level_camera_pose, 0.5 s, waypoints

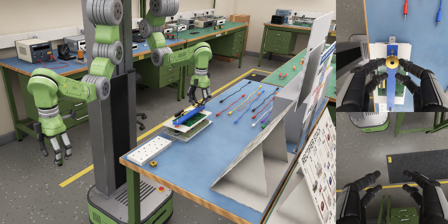R -361 546 794, 0 100 0, 77 0 -64, 49, tips 18 -33 147, 18 33 147, -18 32 146, -18 -32 147. L 167 554 1278, 0 100 0, 81 0 -58, 26, tips 18 21 147, 18 -21 147, -18 -16 145, -18 15 145. Base. Camera 1472, 1 43 90, 100 -3 0
R410637448500600500577500436049t500500500i500500500m500500500r500500500 L542639569500600500581500442026t500500500i500500500m500500500r500500500 B500500500

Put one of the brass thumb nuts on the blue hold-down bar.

Ri500500499r500500499 L543639571500600500581500442010t500491497i500512496m500506499r500493498
